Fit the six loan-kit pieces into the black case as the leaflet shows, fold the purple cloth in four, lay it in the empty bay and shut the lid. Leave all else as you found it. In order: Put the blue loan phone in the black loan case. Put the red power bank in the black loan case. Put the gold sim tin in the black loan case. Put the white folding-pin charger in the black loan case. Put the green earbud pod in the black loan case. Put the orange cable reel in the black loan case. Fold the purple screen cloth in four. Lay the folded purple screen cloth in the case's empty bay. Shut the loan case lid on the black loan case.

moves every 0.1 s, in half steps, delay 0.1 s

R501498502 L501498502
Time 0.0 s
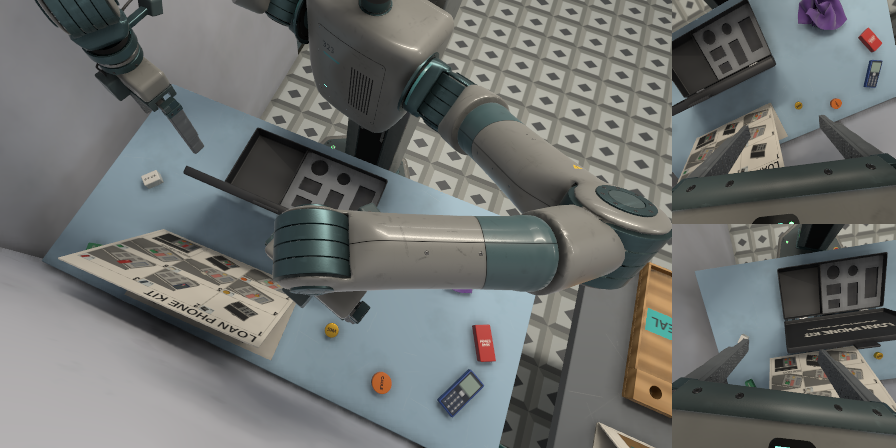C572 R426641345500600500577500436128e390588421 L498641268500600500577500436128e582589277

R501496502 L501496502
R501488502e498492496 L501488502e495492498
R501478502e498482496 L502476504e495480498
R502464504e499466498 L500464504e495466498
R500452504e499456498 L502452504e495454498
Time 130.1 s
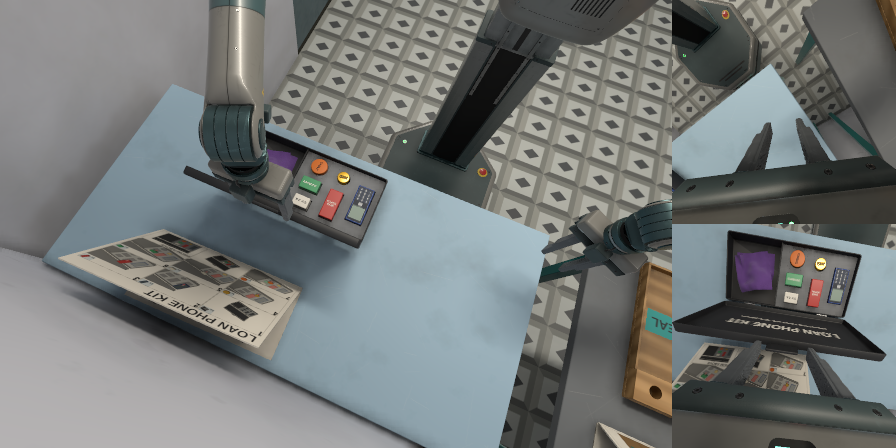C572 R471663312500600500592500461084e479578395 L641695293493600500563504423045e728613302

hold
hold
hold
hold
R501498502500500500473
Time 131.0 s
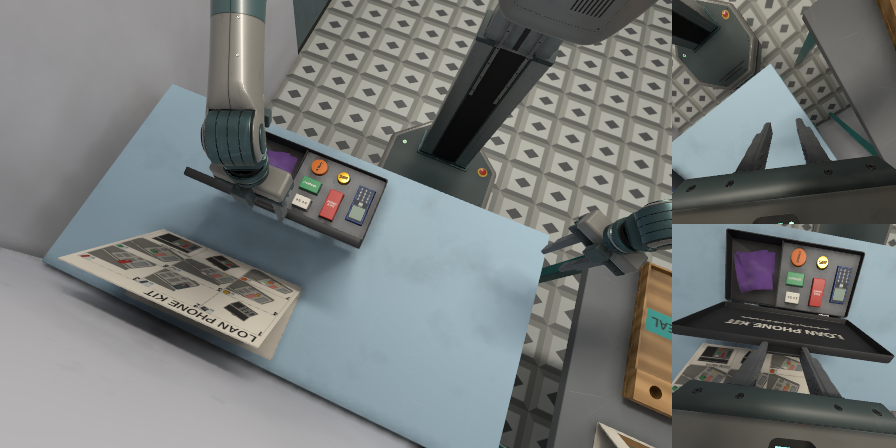C572 R470664312500600500592500461060e479579395 L640695293493600500563504423045e728613302

R516488532496500502500
R527482560495500503500
R539480588495500503500e465476587
R548484606492498502500e462478604
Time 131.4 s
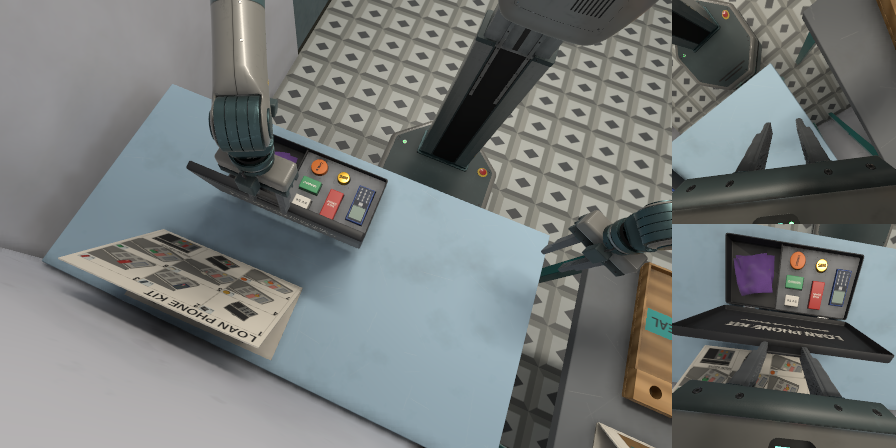C572 R473662319498600497591500460060e474576405 L640695293493600500563504423045e728613302

R551492616493498504500
R551504616493496504500
R551514616495498503500
R549524612493498504500
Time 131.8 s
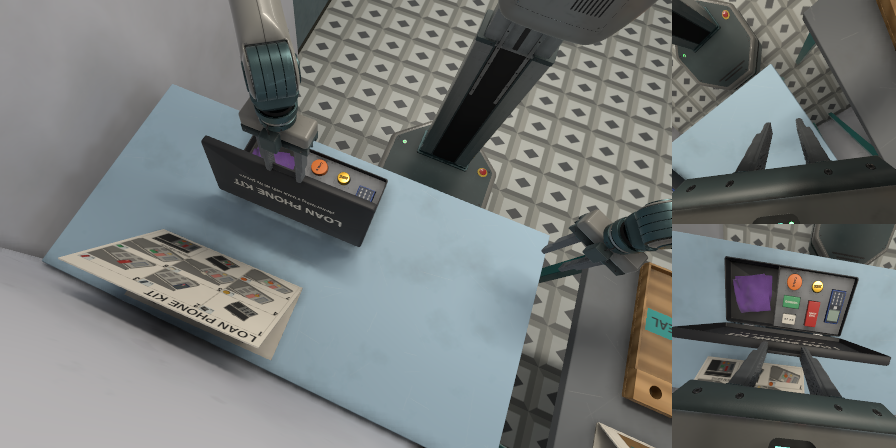C572 R481662337496600491592500461060e469575424 L641695293493600500563504423045e728613302

R548536610493500504500
R546546607493500504507e488524589
R544556603493500504506
R544568599493498504500
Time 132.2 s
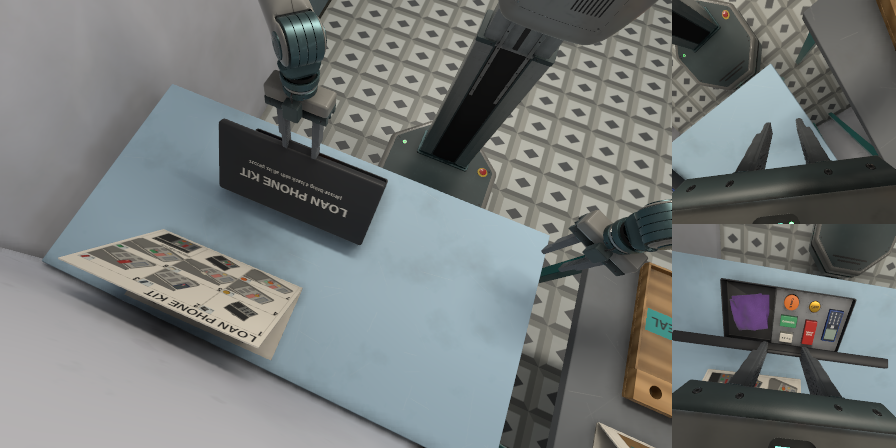C572 R488669353494599485592500461060e466579441 L641695293493600500563504423045e728613302

R542578593495500503500
R538588586495500503500
R535596579496500502500
R528602566495500503500
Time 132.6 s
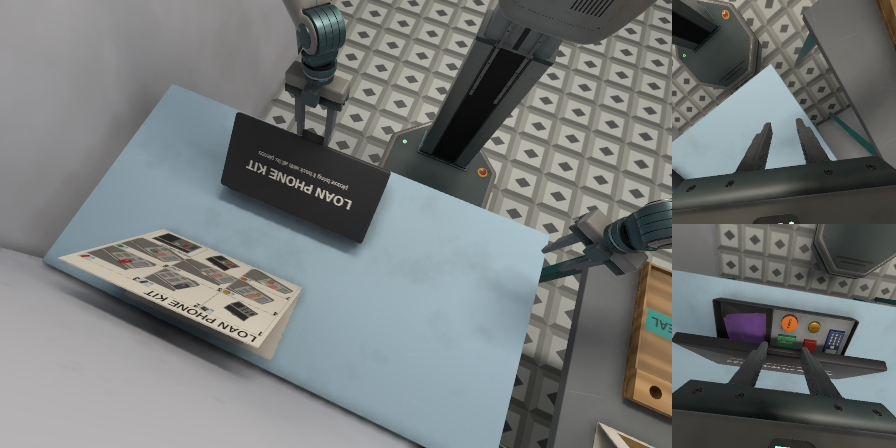C572 R495682368491598480592500460060e466587453 L641695293493600500563504423045e728613302

R525608559495498503500
R519612548493500504500
R517612539493500504500
R512602530496500502500e502550490
